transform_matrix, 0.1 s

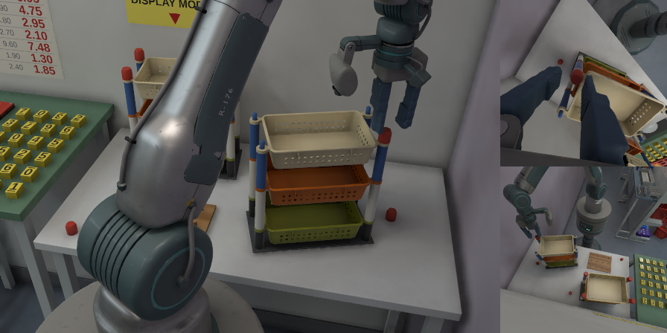R 577 -155 311, 0 0 -100, -65 76 0, 37. Base. Camera -328 -318 849, 73 35 -59, 45 -89 1
matrix: -0.762 -0.647 0.000 0.577 -0.647 0.762 0.001 -0.155 -0.001 0.001 -1.000 0.311; gripper: 0.037
base: 0.000 0.000 0.000

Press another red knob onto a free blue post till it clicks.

matrix: -0.708 -0.706 0.001 0.588 -0.706 0.708 0.034 -0.161 -0.025 0.024 -0.999 0.327
